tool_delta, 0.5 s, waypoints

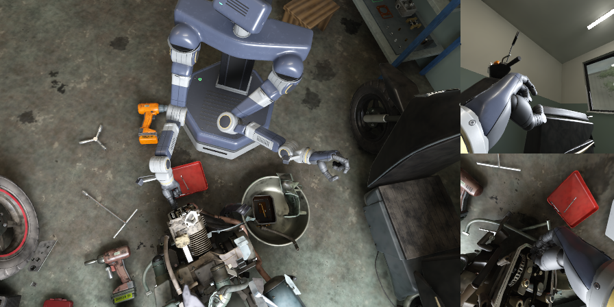R -98 1347 275, 40 43 -81, -12 90 41, 0, tips 16 43 123, 24 54 125, 6 54 124, -10 41 59, -22 41 53. L 512 964 315, 57 -4 -82, -40 86 -32, 12, tips 18 -28 106, 17 -66 108, 6 -43 74, -10 -40 66, -22 -39 60. Base. Camera 1641, 10 92 37, 99 -11 0

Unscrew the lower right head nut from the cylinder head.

R501500500500500593517t500487501i501508500m500509501r500499505l501499505 L500500500500500500501t500500500i500500500m500499499r500500500l500500500 B500500500
